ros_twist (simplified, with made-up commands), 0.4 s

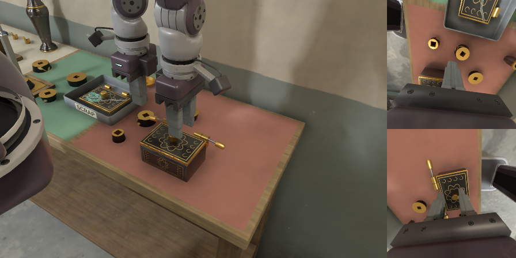R 389 -112 903, 1 1 -100, -98 -20 -1, 34. L 399 37 894, 0 0 -100, 98 21 0, 0. Base. Camera 62 -437 1272, 58 52 -63, 68 -73 2

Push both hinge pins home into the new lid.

right_twist: {linear: {x: 0.111, y: -0.172, z: -0.017}, angular: {x: -0.02, y: -0.01, z: 0.03}}
right_gripper: {position: 0.000}
left_twist: {linear: {x: 0.003, y: -0.008, z: -0.003}, angular: {x: 0.01, y: 0.00, z: 0.00}}
left_gripper: {position: 0.000}
cmd_vel: {linear: {x: 0.000, y: 0.000}, angular: {z: 0.000}}
